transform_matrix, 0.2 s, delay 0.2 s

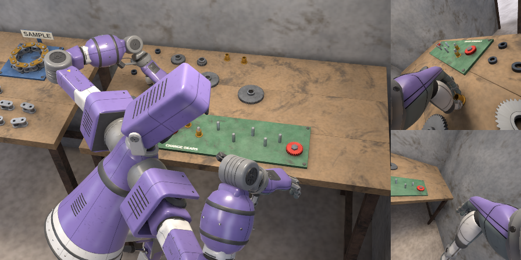R 320 -364 307, 0 0 -100, 100 0 0, 96, tips 15 -12 123, 21 106 124, 4 106 125, -13 107 122. L 329 420 26, 0 0 -100, -48 87 0, 12, tips 15 -33 124, 24 -60 125, 6 -59 125, -10 -41 65. Base. Camera -134 -956 1390, 27 61 -74, 88 -47 -6
right matrix: 0.000 1.000 0.000 0.320 1.000 0.000 0.000 -0.364 0.000 0.000 -1.000 0.307; gripper: 0.096; thumb: 0.015 -0.012 0.123; index: 0.021 0.106 0.124; middle: 0.004 0.106 0.125; ring: -0.013 0.107 0.122
left matrix: -0.875 -0.485 -0.001 0.329 -0.485 0.875 -0.001 0.420 0.001 -0.001 -1.000 0.026; gripper: 0.012; thumb: 0.015 -0.033 0.124; index: 0.024 -0.060 0.125; middle: 0.006 -0.059 0.125; ring: -0.010 -0.041 0.065
base: 0.000 0.000 0.000

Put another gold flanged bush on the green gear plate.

right matrix: -0.001 1.000 0.000 0.320 1.000 0.001 0.000 -0.364 0.000 0.000 -1.000 0.307
left matrix: -0.875 -0.485 -0.001 0.331 -0.485 0.875 -0.001 0.418 0.001 -0.001 -1.000 0.055; gripper: 0.000; thumb: 0.016 -0.046 0.120; index: 0.023 -0.054 0.123; middle: 0.006 -0.053 0.123; ring: -0.010 -0.041 0.061
